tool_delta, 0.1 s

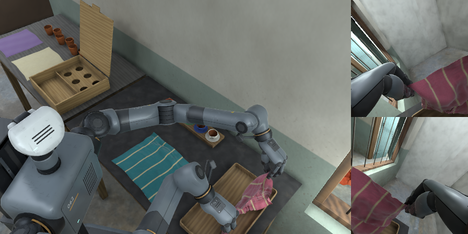R 174 915 395, 21 98 -1, 71 -16 -69, 0, tips 15 43 123, 24 51 125, 6 49 126, -13 47 121. L 344 908 567, 1 98 -21, -70 16 69, 0, tips 15 -42 124, 24 -51 125, 6 -51 127, -13 -47 121. Base. Camera 1945, 0 73 68, 100 0 0

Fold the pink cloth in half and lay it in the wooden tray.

R498484512498500500500t504521491i499485493m500492496r499501500 L499515512503500500500t504475490i499513494m500510495r500500500 B500500500
